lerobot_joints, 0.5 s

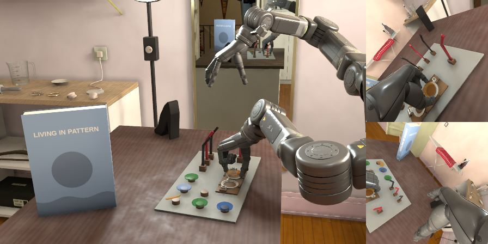R joints 18 107 13 115 97 -69 30, 439 -396 244, 0 0 -100, 100 0 0, 96, tips 15 -12 123, 21 106 124, 4 106 125, -13 107 122, -28 104 102. L joints 89 2 -87 94 49 -68 51, 466 -179 31, 3 -1 -100, -70 71 -3, 24, tips 15 -19 125, 15 -73 126, 6 -43 70, -10 -41 62, -21 -40 56. Torso joints 172. Camera 701 842 541, -8 -94 -32, -99 10 -3
{"right_j1.pos": 18.3, "right_j2.pos": 107.5, "right_j3.pos": 13.2, "right_j4.pos": 115.4, "right_j5.pos": 97.3, "right_j6.pos": -68.5, "right_j7.pos": 30.3, "right_grip.pos": 100, "right_thumb_x.pos": 14.9, "right_thumb_y.pos": -12.0, "right_thumb_z.pos": 123.1, "right_index_x.pos": 21.1, "right_index_y.pos": 105.6, "right_index_z.pos": 124.2, "right_middle_x.pos": 3.9, "right_middle_y.pos": 106.3, "right_middle_z.pos": 125.3, "right_ring_x.pos": -12.6, "right_ring_y.pos": 106.7, "right_ring_z.pos": 121.6, "right_little_x.pos": -28.2, "right_little_y.pos": 104.3, "right_little_z.pos": 102.2, "left_j1.pos": 89.1, "left_j2.pos": 1.7, "left_j3.pos": -86.6, "left_j4.pos": 93.7, "left_j5.pos": 49.4, "left_j6.pos": -67.9, "left_j7.pos": 50.7, "left_grip.pos": 25, "left_thumb_x.pos": 14.5, "left_thumb_y.pos": -19.5, "left_thumb_z.pos": 124.7, "left_index_x.pos": 14.7, "left_index_y.pos": -73.4, "left_index_z.pos": 126.0, "left_middle_x.pos": 6.4, "left_middle_y.pos": -43.5, "left_middle_z.pos": 69.8, "left_ring_x.pos": -9.5, "left_ring_y.pos": -40.8, "left_ring_z.pos": 62.2, "left_little_x.pos": -21.4, "left_little_y.pos": -40.2, "left_little_z.pos": 56.2, "t1.pos": 172.4}

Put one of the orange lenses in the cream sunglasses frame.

{"right_j1.pos": 18.3, "right_j2.pos": 107.5, "right_j3.pos": 13.2, "right_j4.pos": 115.4, "right_j5.pos": 97.3, "right_j6.pos": -68.6, "right_j7.pos": 30.3, "right_grip.pos": 100, "right_thumb_x.pos": 14.9, "right_thumb_y.pos": -12.0, "right_thumb_z.pos": 123.1, "right_index_x.pos": 21.1, "right_index_y.pos": 105.6, "right_index_z.pos": 124.2, "right_middle_x.pos": 3.9, "right_middle_y.pos": 106.3, "right_middle_z.pos": 125.3, "right_ring_x.pos": -12.6, "right_ring_y.pos": 106.7, "right_ring_z.pos": 121.6, "right_little_x.pos": -28.2, "right_little_y.pos": 104.3, "right_little_z.pos": 102.2, "left_j1.pos": 90.3, "left_j2.pos": 1.0, "left_j3.pos": -85.7, "left_j4.pos": 93.8, "left_j5.pos": 49.4, "left_j6.pos": -71.2, "left_j7.pos": 53.5, "left_grip.pos": 34, "left_thumb_x.pos": 14.7, "left_thumb_y.pos": -12.4, "left_thumb_z.pos": 124.6, "left_index_x.pos": 14.7, "left_index_y.pos": -80.5, "left_index_z.pos": 125.8, "left_middle_x.pos": 6.4, "left_middle_y.pos": -43.5, "left_middle_z.pos": 71.0, "left_ring_x.pos": -9.5, "left_ring_y.pos": -40.8, "left_ring_z.pos": 63.6, "left_little_x.pos": -21.4, "left_little_y.pos": -40.2, "left_little_z.pos": 57.2, "t1.pos": 172.4}
